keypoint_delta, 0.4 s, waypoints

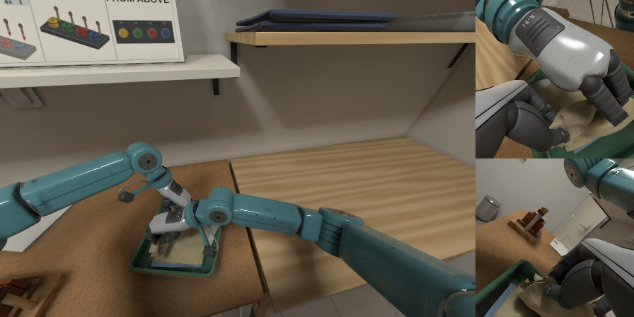R -216 458 211, -41 91 -1, -91 -41 -2, 0, tips 15 42 122, 21 57 125, 5 54 125. L -206 457 293, -38 93 -1, -93 -38 -2, 0, tips 16 -34 125, 21 -48 125, 3 -46 125. Base. Head -12 38. Camera 536, 0 62 79, 100 0 0

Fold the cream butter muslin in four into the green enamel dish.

R518512500494497500494495500t503523489i499481492m500491495 L519513498494498500494498500t503468485i497519490m502509495 B500501500 E499500
